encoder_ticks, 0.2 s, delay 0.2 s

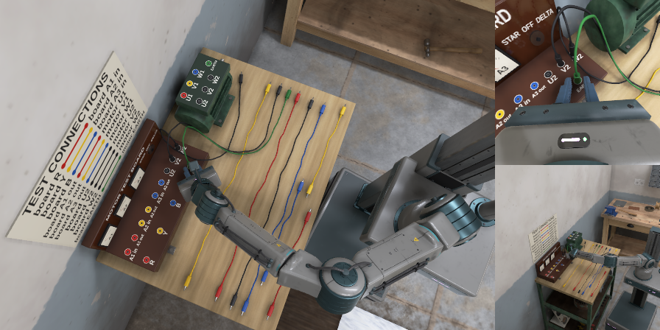R joints 29 71 -67 77 33 33 44, 253 -686 79, -39 -61 -69, -85 53 0, 23. Torso joints 497. Base. Camera 440 -411 1171, -25 -12 -96, -49 87 2
2383,2851,1288,2929,2424,2426,2547,23,497,0,0,2048

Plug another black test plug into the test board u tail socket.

2341,2802,1268,2918,2435,2579,2579,23,497,0,0,2048
